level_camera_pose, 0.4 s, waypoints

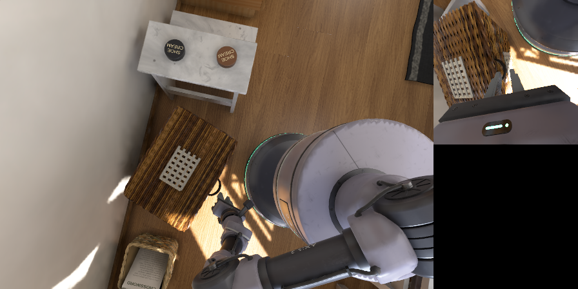R 19 1073 -132, -13 94 31, 83 28 -49, 23. Camera 1441, -1 100 7, 100 1 0
R505768217487594531583528451023

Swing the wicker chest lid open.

R500787223484595526583528451023
